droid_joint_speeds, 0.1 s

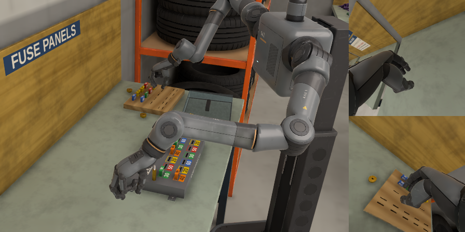R joints 62 104 -107 130 16 -47 112, 466 -394 122, 2 -1 -100, 89 -46 2, 23, tips 17 27 123, 25 66 125, 6 67 125, -13 40 66. L joints 28 56 -22 85 43 -63 29, 668 437 168, -1 1 -100, -98 -17 1, 30, tips 17 -24 124, 26 -70 125, 6 -70 124, -13 -40 67. Torso joints 754. Base. Camera 739 1327 872, -18 -87 -46, -98 18 5

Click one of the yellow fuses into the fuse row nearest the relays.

[-0.13, 0.26, 0.03, -0.44, 0.16, 0.66, -0.29, 0.76, 0.000, 0.000, 0.000, 0.000, 0.000, 0.000, 0.000, 0.000, 0.000, 0.000, 0.000, 0.000, 0.00, 0.00, 0.00, 0.00, 0.00, 0.00, 0.00, 0.68, 0.000, 0.000, 0.000, 0.000, 0.000, 0.000, 0.000, 0.000, 0.000, 0.000, 0.000, 0.000, 0.000, 0.000, 0.000, 0.00]
